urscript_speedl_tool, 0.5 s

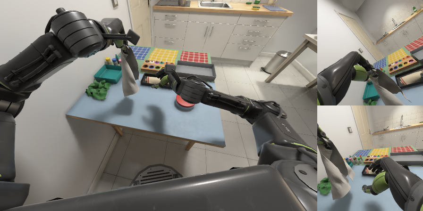R -12 329 404, -72 61 33, 27 -19 94, 55, tips 15 12 125, 21 82 125, 4 82 125, -13 83 122, -28 84 109. L -135 186 438, 3 82 57, -4 57 -82, 0, tips 14 -42 125, 22 -52 126, 5 -50 125, -13 -47 122, -28 -49 110. Base. Camera 517, 0 79 61, 100 0 0

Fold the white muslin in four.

speedl(in_tool([0.031, 0.003, 0.015, -0.10, 0.20, 0.37]), a=5) # right
rq_move(110) # right
set_thumb([0.000, 0.000, 0.000]) # right
set_index([0.000, 0.000, 0.000]) # right
set_middle([0.000, 0.000, 0.000]) # right
set_ring([0.000, 0.000, 0.000]) # right
set_little([0.000, 0.000, 0.000]) # right
speedl(in_tool([0.006, -0.012, 0.007, 0.01, -0.07, -0.11]), a=5) # left
rq_move(255) # left
set_thumb([0.000, 0.000, 0.000]) # left
set_index([0.000, 0.000, 0.000]) # left
set_middle([0.000, 0.000, 0.000]) # left
set_ring([0.000, 0.000, 0.000]) # left
set_little([0.000, 0.000, 0.000]) # left
set_base([0.000, 0.000, 0.000])
